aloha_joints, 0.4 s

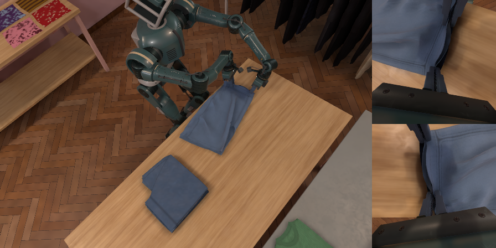R joints 86 -6 -108 84 -108 82 -88, 426 77 820, 26 -15 -95, 1 -99 16, 8. L joints 86 9 -113 41 -52 80 23, 553 72 832, -29 -27 -92, 0 96 -28, 3. Torso joints 364. Base. Camera 790 -848 2135, -33 37 -87, 87 47 -12
[1.505, 0.154, -1.970, 0.723, -0.902, 1.390, 0.398, 0.03, 1.496, -0.103, -1.880, 1.461, -1.881, 1.424, -1.531, 0.08, 0.364, 0.000, 0.000, 0.000]

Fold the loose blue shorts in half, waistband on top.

[1.527, 0.155, -1.964, 0.739, -0.898, 1.400, 0.417, 0.00, 1.518, -0.072, -1.858, 1.500, -1.860, 1.428, -1.534, 0.06, 0.364, 0.000, 0.000, 0.000]
